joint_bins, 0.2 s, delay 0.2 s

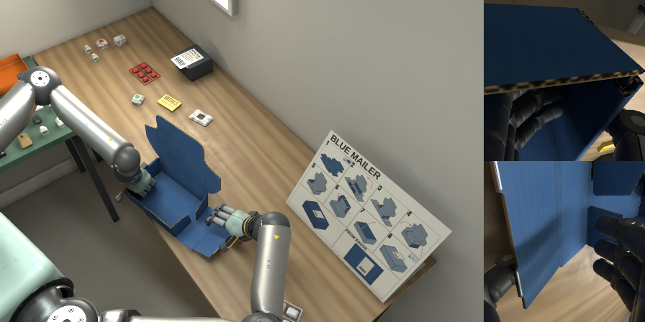R joints 77 54 -90 90 -54 31 37, 546 -175 58, -5 70 -71, -4 71 71, 53, tips 0 -36 145, 23 35 146, 0 35 146, -23 34 147. L joints 101 15 -121 109 -79 -15 94, 514 149 30, 30 30 -91, -6 95 30, 3, tips 0 15 145, 23 -7 143, 0 -7 143, -23 -7 144. Torso joints 689. Base. Camera 112 -603 1200, 47 37 -80, 62 -78 0

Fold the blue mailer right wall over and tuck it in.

139 127 127 137 128 128 142 56 128 123 130 128 129 129 128 130 128 128 130 128 128 127 128 127 127 128 128 0 128 128 128 128 127 129 128 128 128 128 127 128 128 128 128 128
